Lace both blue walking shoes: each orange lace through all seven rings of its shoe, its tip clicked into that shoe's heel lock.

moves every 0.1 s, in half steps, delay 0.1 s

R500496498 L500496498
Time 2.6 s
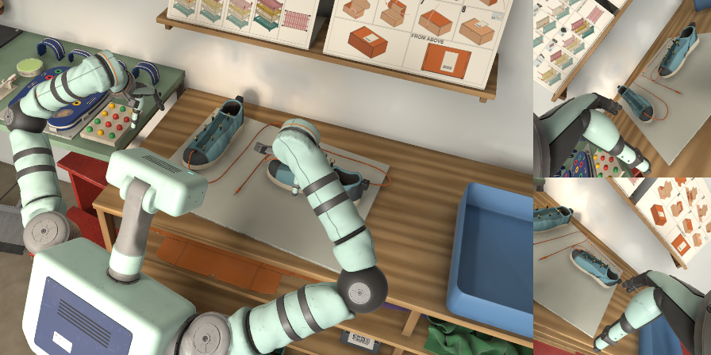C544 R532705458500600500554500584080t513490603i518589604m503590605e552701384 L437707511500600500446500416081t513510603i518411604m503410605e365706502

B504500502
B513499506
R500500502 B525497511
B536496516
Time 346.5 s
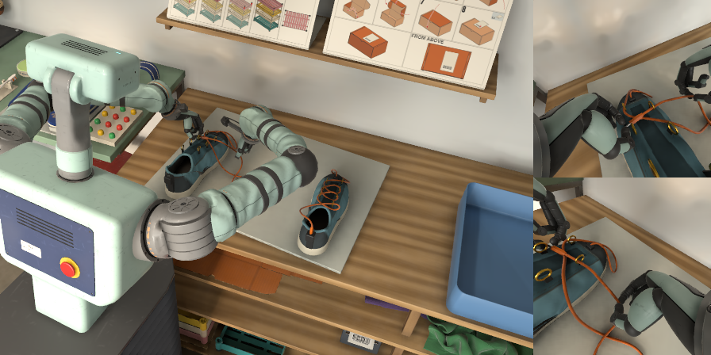C544 R493770546460590482536533587000t515531591i516543592m505537556e527703465 L462766561536585463460478411000t515470591i515452592m505464562e364714539

Lt500497500i500505499
Lt500496500
Lt500496500
Lt500498498i500503498m500500499
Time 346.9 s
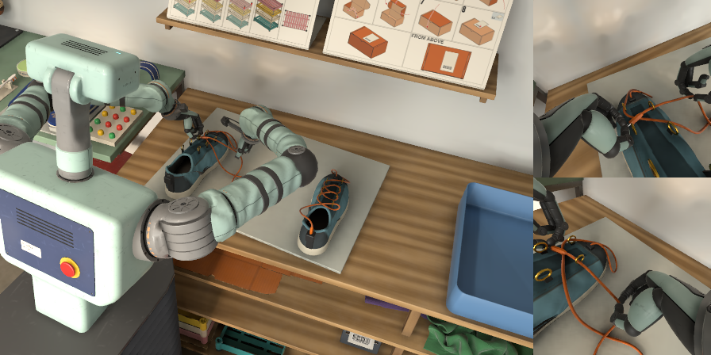C544 R493770546460590482536533587000t515531591i516543592m505537556e527703465 L462766561536585463460478411000t515468591i516456592m505464562e364714539

Lt500496496i501506496m500500498
Lt501493495i502508495m500500497
hold
Lm500500497
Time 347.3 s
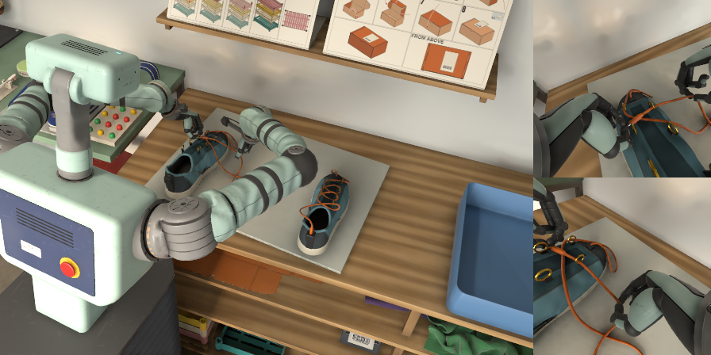C544 R493770546460590482536533587000t515531591i516543592m505537556e527703465 L462766561536585463460478411000t515468590i516456592m505464561e364714539

hold
Lm500500497
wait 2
Rt500508496i501493495 Lt502488493i503511492m500500498
Rt501511495i502491494 Lt502485490i503514489m500500498
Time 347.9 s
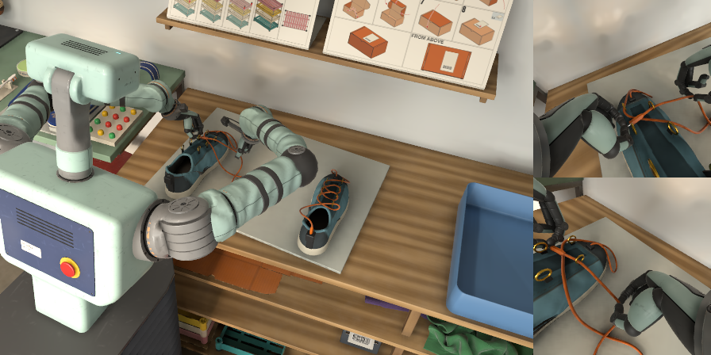C544 R493770546460590482536533587000t515531591i516543592m505537556e527703465 L462766561536585463460478411000t515468590i516456592m505464556e364714539

Rt500507496i500495496m500500502 Li503515489m500500498
Rt500499499i499503499m500500504 Lm500499498
Rt499493501i499510501m500500505 Li503515489
Rt500493501i499510501m500500504
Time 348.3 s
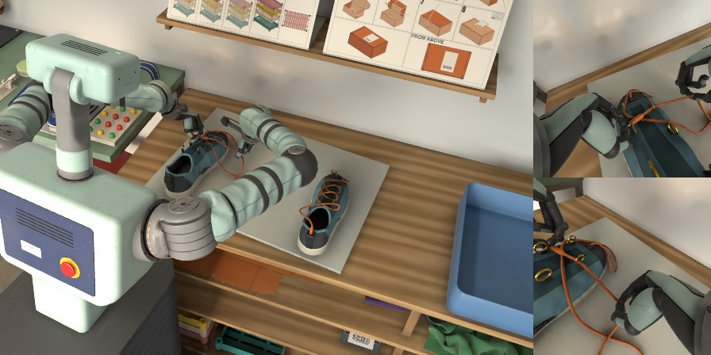C544 R493770546460590482536533587000t515533590i516543591m505536557e527703465 L462766561536585463460478411000t515468590i516457592m505463554e364714539

Rt500493501i499508501
Rt500497500i499503500m500500502
Rt500499500
R500494498i500499500
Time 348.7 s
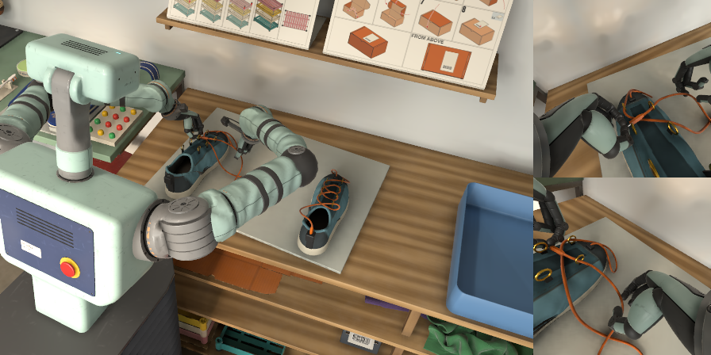C544 R493770546460590482536533587006t515526590i515553592m505536562e527703465 L462766561536585463460478411000t515468590i516457592m505463553e364714539

R500480498t500501500
R498466498500498500500
R490460502 L500492498
R480462511 L500488500
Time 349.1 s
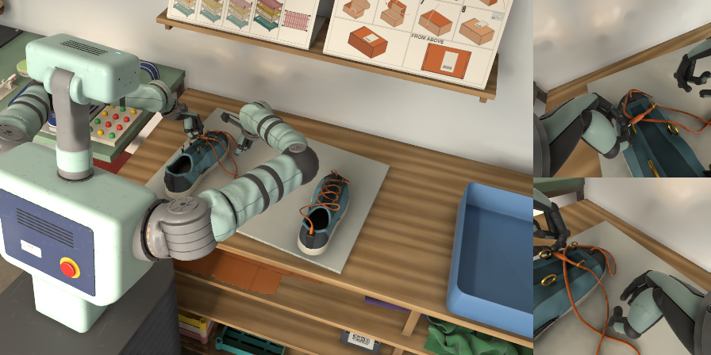C544 R493766546460590482535533588005t515526590i515553592m505536562e527702465 L462766561536585463460478411000t515468590i516457592m505463553e364714539

R466468520500498500500 L500484500502500500500
R453476527 L500484500507500503500
R447478528500496500500e456492541 L500484498518498506500
R445480529500496500500 L499484496527498510500
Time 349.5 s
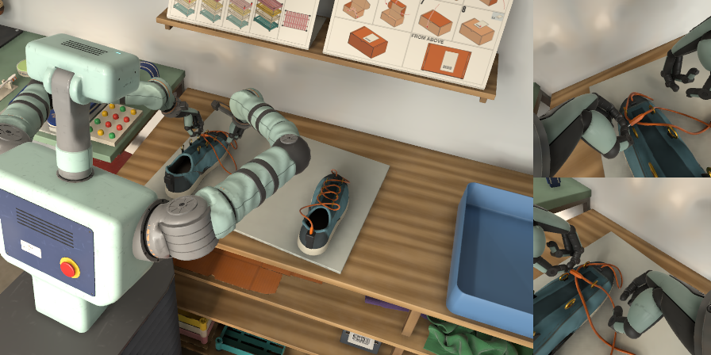C544 R485760552461590481534534588005t515527590i515553592m505536562e523699470 L462764562535587466461481410000t515468590i516457592m505463553e364713539

R447482528 L499484496531498511500
R450484525500498498500 L501486496533498511500
R463492517 L501486496533496511500
R475498508502498500500 L501486496529496512500
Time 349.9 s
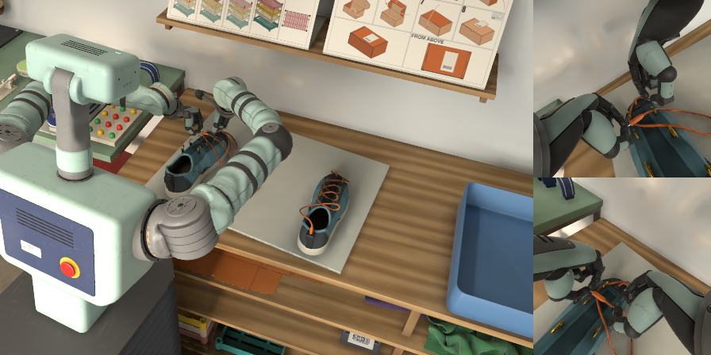C544 R474757558462590479532534588005t515527590i515553592m505536562e513697477 L462761562528595489463500407000t515468590i516457592m505463553e365711539

R486500501 L501490496518498508500
R496500499 L501494496507500503500
hold
hold
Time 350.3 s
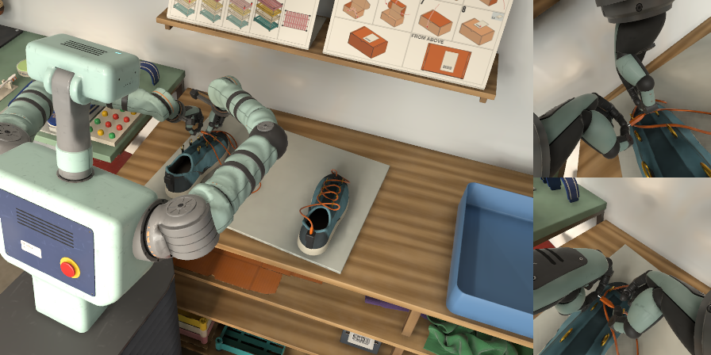C544 R471758559462590479531534589005t515527590i515553592m505536562e510698479 L462760562524597500464509407000t515468590i516457592m505463553e368710539

hold
R490500500494502499500
R478504503487504499500
R478506501489502498500
R485506497494500499500
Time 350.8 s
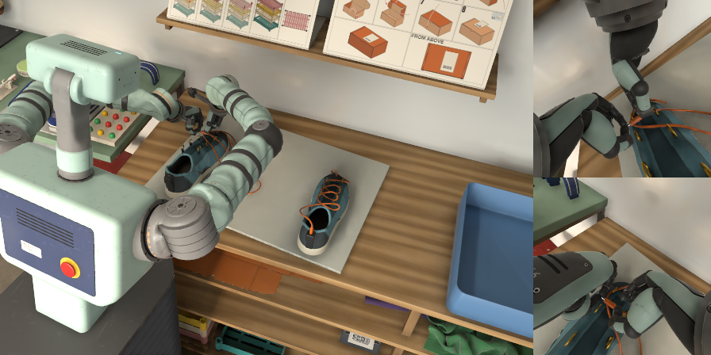C544 R469759560462589476533538587005t515527590i515553592m505536562e506698481 L462760562524597500464509407000t515468590i516457592m505463553e368710539

R491506496
R493506495
hold
hold
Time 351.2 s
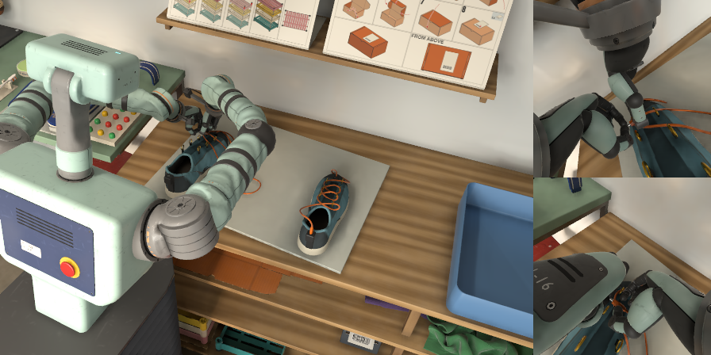C544 R466761560462588473533540586005t515527590i515553592m505536562e504700483 L462760562524597500464509407000t515468590i516457592m505463553e368710539

hold
Rt500504500i501495500
hold
Ri501495500
Rt500503500i500495500
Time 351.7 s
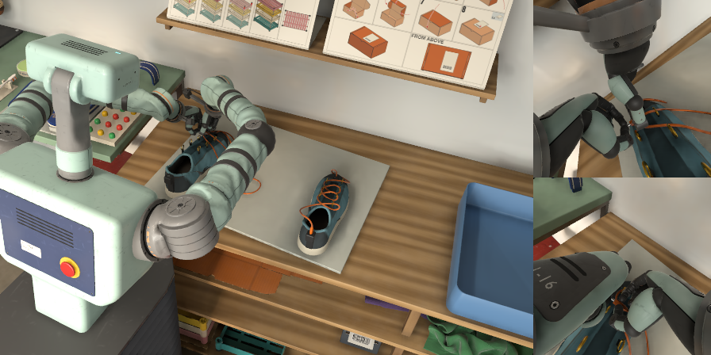C544 R466761560462588473533540586000t515529591i516549592m505536562e504700483 L462760562524597500464509407000t515468590i516457592m505463553e368710539

Rt500497500i500495500
Rt500500499i500498499
Rt500503498i501496497m500500498
Rt501508496i502495495m500500497
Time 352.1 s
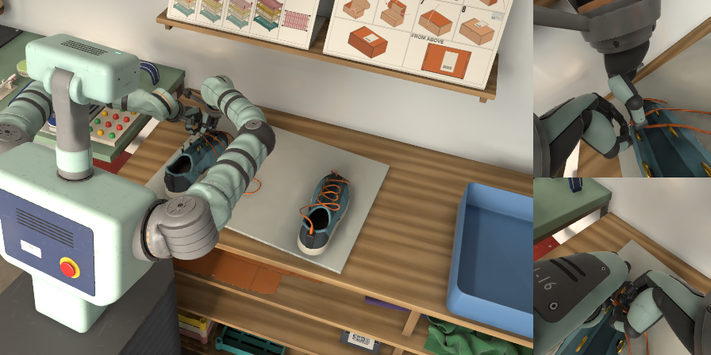C544 R466761560462588473533540586000t515529590i516546592m505536562e504700483 L462760562524597500464509407000t514467590i516457592m505463553e368710539

Ri501494496
Rt501508497i501493497m500500497
Rm500500497
hold
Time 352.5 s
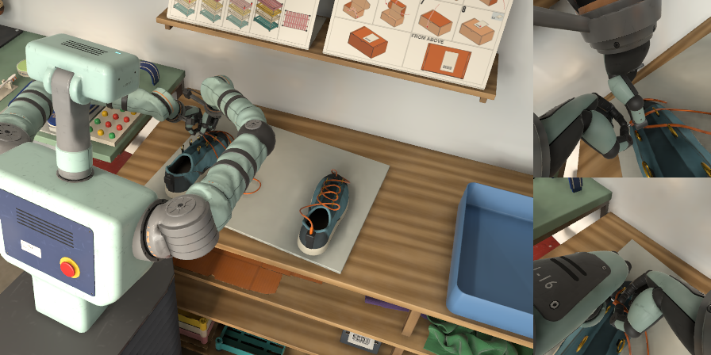C544 R466761560462588473533540586000t515530590i516545592m505537559e504700483 L462760562524597500464509407000t514467590i516457592m505463553e368710539

Rt501508496i501493496m500500497
hold
Rt502513492i502489492m500500498 Lt502492496i502508495
Rt502519487i503483487m500501498 Lt500501500i500501500
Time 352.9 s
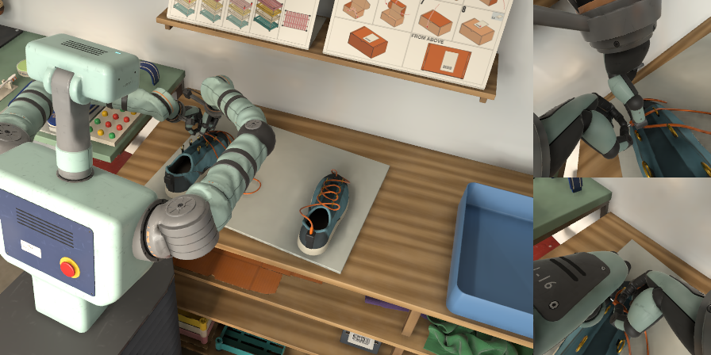C544 R466761560462588473533540586000t515530591i516545592m505537555e504700483 L462760562524597500464509407000t514467590i516457592m505463553e368710539

Rt503520486i504482486 Li500499500
Rt503521486 Lt500502500i500498500
Rm500500499 Lt500503500i500497500
Lt500504500i500494500m500500501
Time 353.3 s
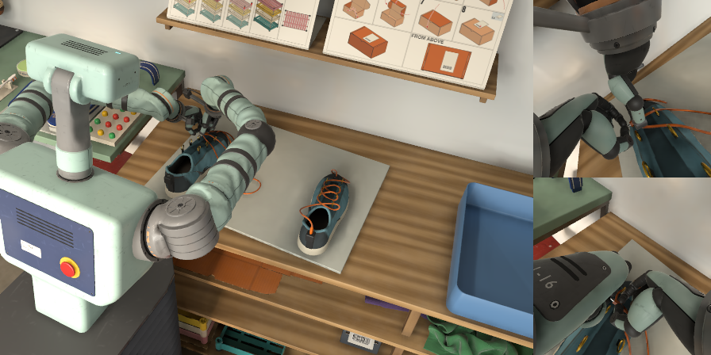C544 R466761560462588473533540586000t515531591i516545591m505538554e504700483 L462760562524597500464509407000t514469590i516455592m505463553e368710539

Lt500505500i499492500m500501505
Lt500503500m500501506
Li499497500m500501506
Lm500500504
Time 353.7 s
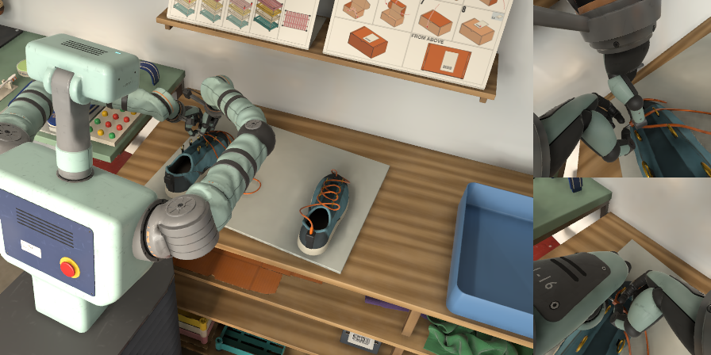C544 R466761560462588473533540586000t515531591i516545591m505537553e504700483 L462760562524597500464509407005t514473590i515448592m505464558e368710539

L496494499m500500502
L486488503m500500502
L479484505
L474486504499502496500m500499501
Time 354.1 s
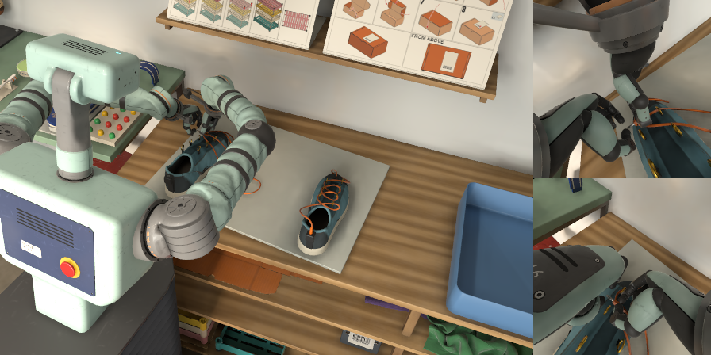C544 R466761560462588473533540586000t515531591i516545591m505537553e504700483 L460759563524597500464509407005t514474591i515447592m505464561e366709540

R501492494499506494500 L468492503495506489500m500499501
R499486488496516482500 L458502503491508477500e433506493
R496480484494524475500 L455506502488510474500
R496476482494526473500 L461506501489510478500
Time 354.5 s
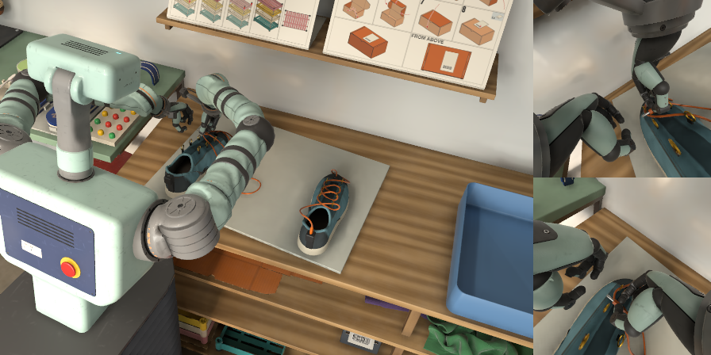C544 R466760558467591474543539582000t515531591i516545591m505537553e503697483 L452759564535593494461509408006t514474591i515447592m505463562e355709539

R500480484493518471500 L473502500492506483500
R505488485491504471500
R507496486488490472500
R510504488486482472500
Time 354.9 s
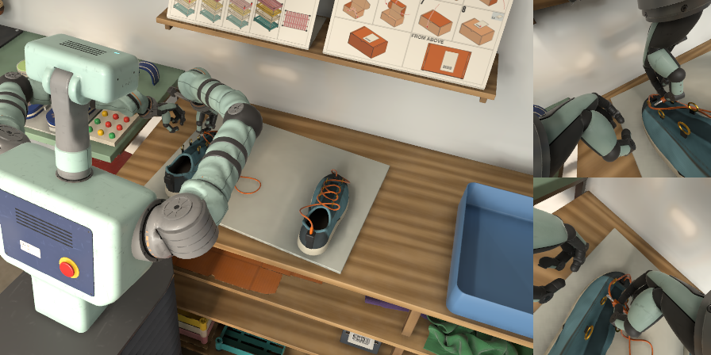C544 R467757555485594471557532575000t515531591i516545591m505537553e496690485 L448759564544589488458509410006t514474591i515447592m505463562e346710537

R508506490487484478500
R505508495493490487500
R503508497496494493500t503521484i504482487
hold
